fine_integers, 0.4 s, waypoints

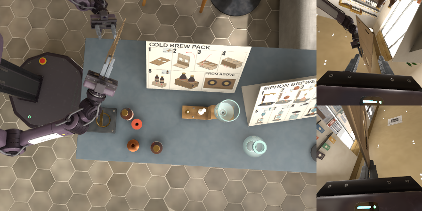R 556 84 431, 27 83 49, -94 14 30, 2. L 467 237 180, 43 -76 48, 90 32 -31, 53. Camera 769 -129 1436, -2 9 -100, 98 19 -1
55608,8361,43089,-5131,10558,14345,209,46683,23692,17998,3934,10865,-12633,5319

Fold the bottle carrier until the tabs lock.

55601,8358,43159,-5132,10545,14332,0,48542,22024,16498,8266,11623,-15512,5619
